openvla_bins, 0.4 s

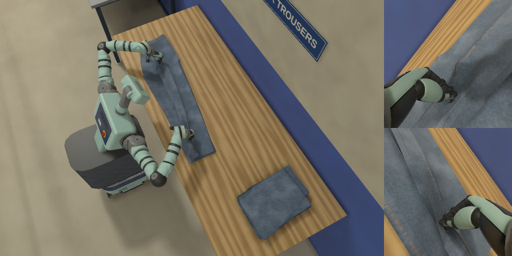R -21 66 1857, -12 53 84, 79 -47 41, 0, tips 11 43 103, 18 39 104, 3 39 105. L -239 -483 2137, -4 46 89, -93 31 -20, 0, tips 12 -42 104, 18 -39 104, 3 -37 105. Base. Camera 1710, -3 -44 -90

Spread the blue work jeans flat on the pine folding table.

126 129 127 128 128 128 0 128 128 128 128 128 128 128 128 128 116 132 126 128 128 128 0 128 128 128 128 128 128 128 128 128 128 128 128
